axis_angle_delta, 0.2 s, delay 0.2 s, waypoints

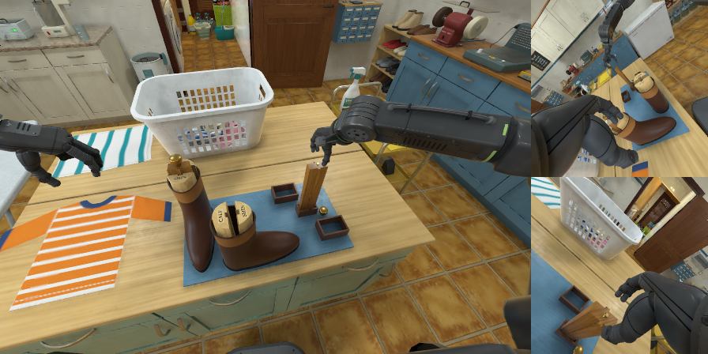R 566 -206 303, -1 0 -100, 99 14 -1, 48, tips 13 9 105, 20 69 106, 6 69 105, -9 34 56, -19 34 49. L 434 318 420, -1 0 -100, -38 93 0, 52, tips 13 -7 105, 20 -72 105, 6 -72 105, -8 -34 55, -18 -33 50. Base. Head -6 48. Camera 132 -8 714, 66 -7 -74, -10 -100 0

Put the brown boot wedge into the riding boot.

right position: 0.2 -0.2 -0.8; rotation: -0.47 -0.43 -0.77 1.0; gripper: 4.7; thumb: 0.0 0.0 0.0; index: 0.0 0.0 0.0; middle: 0.0 0.0 0.0; ring: 0.0 0.0 0.0; little: 0.0 0.0 0.0
left position: 0.0 0.1 0.0; rotation: -0.18 -0.10 -0.98 0.3; gripper: 5.3; thumb: 0.0 0.0 0.0; index: 0.0 0.0 0.0; middle: 0.0 0.0 0.0; ring: 0.0 0.0 0.0; little: 0.0 0.0 0.0
base: 0.0 0.1 0.0
head: 1.0 -0.4
